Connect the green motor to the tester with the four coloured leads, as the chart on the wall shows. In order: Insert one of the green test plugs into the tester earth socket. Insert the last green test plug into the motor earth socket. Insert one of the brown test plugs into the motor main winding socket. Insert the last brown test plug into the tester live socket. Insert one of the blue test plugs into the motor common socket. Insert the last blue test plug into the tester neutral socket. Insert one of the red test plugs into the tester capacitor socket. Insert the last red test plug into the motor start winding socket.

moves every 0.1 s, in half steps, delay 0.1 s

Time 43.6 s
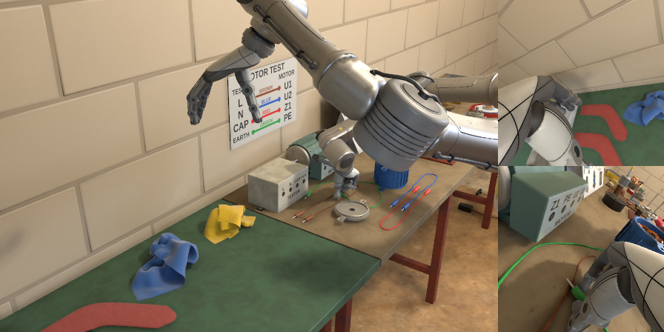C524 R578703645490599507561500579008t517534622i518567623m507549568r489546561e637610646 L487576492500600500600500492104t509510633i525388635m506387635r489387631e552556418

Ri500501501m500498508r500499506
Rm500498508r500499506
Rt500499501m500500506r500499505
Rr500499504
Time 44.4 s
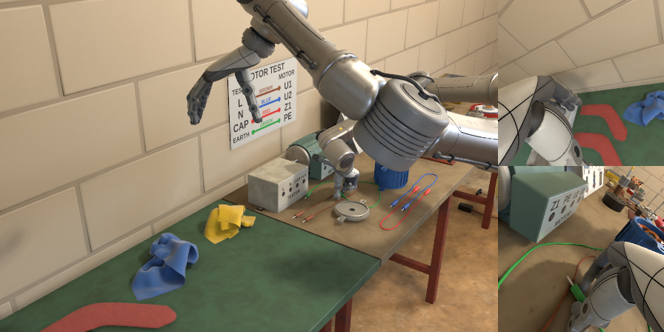C524 R578703645490599507561500579008t517533622i518568623m507547579r489544571e637610646 L487576492500600500600500492104t509510633i525388635m506387635r489387631e552556418

R502498499500506500500
R502498499500516500500
R502498501500524500500
R502496499500528500500
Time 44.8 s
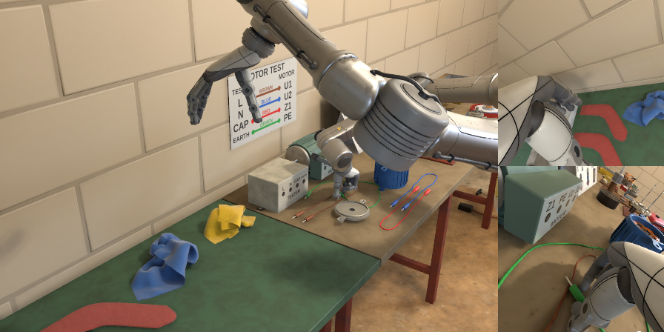C524 R578703645491599508567500574009t517533623i518569624m507547579r489544571e636611646 L487576492500600500600500492104t509510633i525388635m506387635r489387631e552556418

R502496499500530500500
R502498501500532500500
R502500501500534500500
R502500501500532500500m500500501r500500501
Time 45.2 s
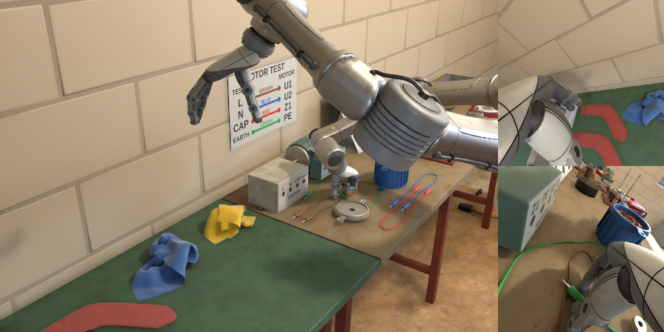C524 R578702645493599510582500557009t517533623i518569624m507547579r489544571e634613643 L487576492500600500600500492104t509510633i525388635m506387635r489387631e552556418

R502500499499528502500
R502500499499522502500
R504504501500516500500
R504504501500510500500
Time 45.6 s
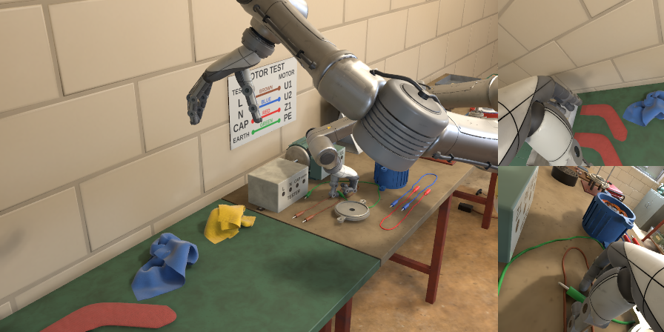C524 R578703645495599511592500540009t517533623i518569624m507547580r489544571e632616641 L487576492500600500600500492104t509510633i525388635m506387635r489387631e552556418

hold
Ri500501500
Rt500501500i500499500
Rt501505500i501496500
hold
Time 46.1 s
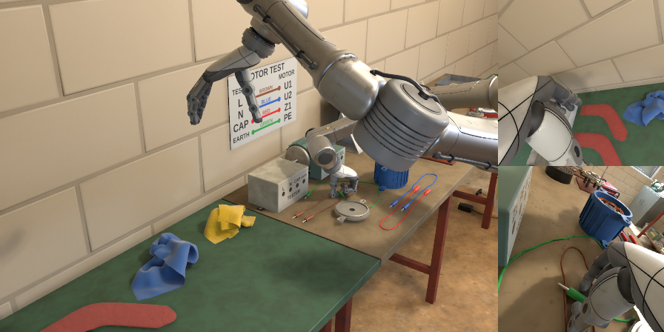C524 R578703645495599512593500537008t517533622i518568623m507547580r489544571e631616640 L487576492500600500600500492104t509510633i525388635m506387635r489387631e552556418

Rt501505500i500496500
Rt501505500i500496501
Rt501505500i500496501
Rt500508497i501493497m500500499r500500499
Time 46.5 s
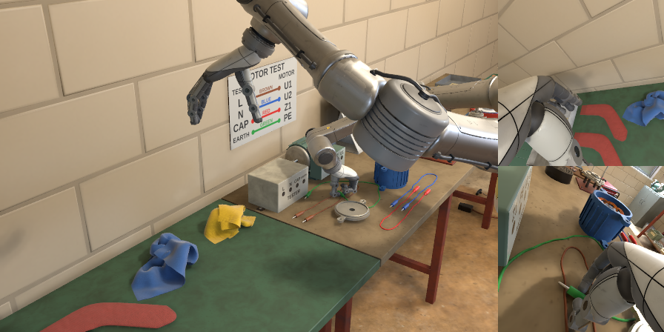C524 R578703645495599512593500537000t518539623i519563624m507547580r489544571e631616640 L487576492500600500600500492104t509510633i525388635m506387635r489387631e552556418

Rt502521490i504481488m500500497r500500497
Rt504531482i507471478m500500496
Rt504532482i507471479r500500497
Rt504532482m500500497r500500497
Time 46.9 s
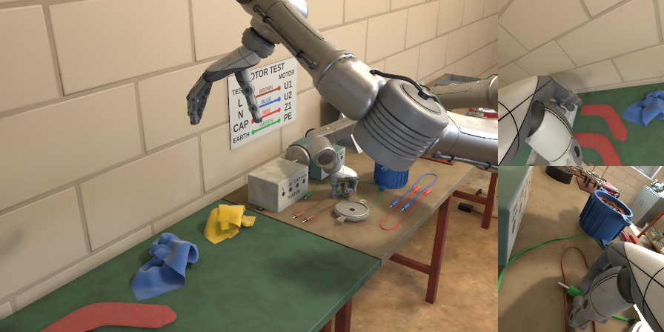C524 R578703645495599511593500537000t518541621i519561622m507547577r489544569e631617640 L487576492500600500600500492104t509510633i525388635m506387635r489387631e552556418

Rt504532483m500500497r500500497
Rt504531483m500500497r500501497
R502498501t504531483m500500497r500501497
R502490501t504531483m500500497r500501497
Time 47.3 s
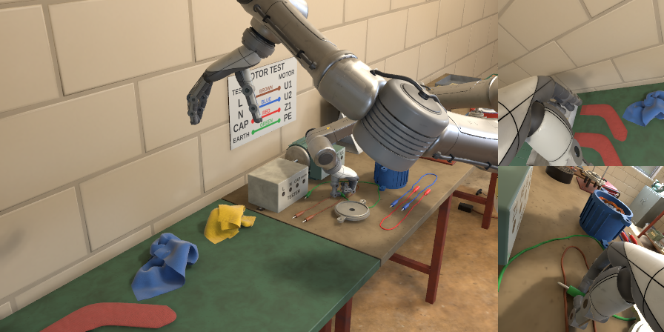C524 R578703645495599511593500537000t518541621i519562622m507547573r489544565e631617640 L487576492500600500600500492104t509510633i525388635m506387635r489387631e552556418

R502476501t504531482m500500497r500501497
R501450498500498500500t504531482m500500497
R497426495500496500500t504531482m500501498r500501498e497452512
R484420483499486502500t504531483m500501498e482442503
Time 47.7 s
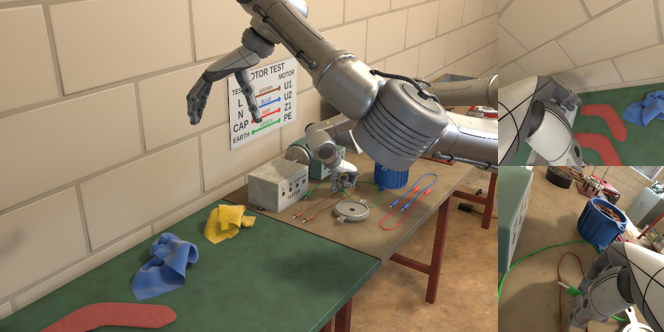C524 R578696645495599511592500538000t518541621i519562622m507547569r489546561e632613642 L487576492500600500600500492104t509510633i525388635m506387635r489387631e552556418

R466428467499470502500t504531483m500502499r500501499e471432492
R451454454498456501500t504531483e461446478
R440482449497450503500t504531482e459470469
R438508461496454505500t504531482
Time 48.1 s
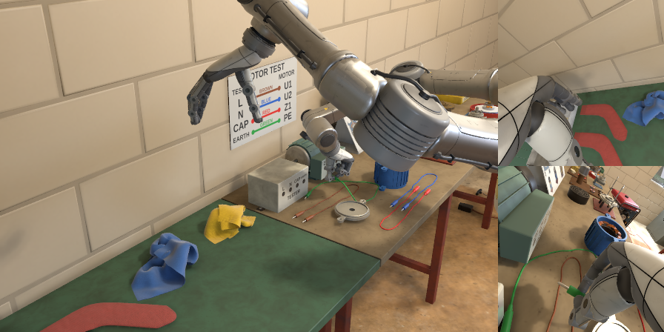C524 R569684637491599509580502560000t518541621i519562622m507549568r489547560e627600641 L487576492500600500600500492104t509510633i525388635m506387635r489387631e552556418

R442526483495462509500t504531482
R453528505495474509500t504531483
R467518521496488507500t504531483
R482508520t504531483
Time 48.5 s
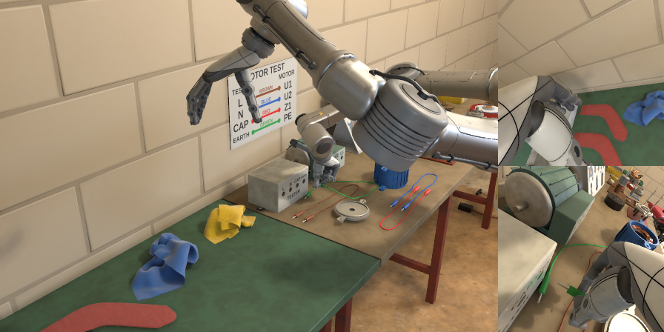C524 R556688634485599503563507577000t518541621i519562622m507549568r489547560e622600636 L487576492500600500600500492104t509510633i525388635m506387635r489387631e552556418

Rt504531482
R502500501t504531482
Rt504531482
Rt504531483
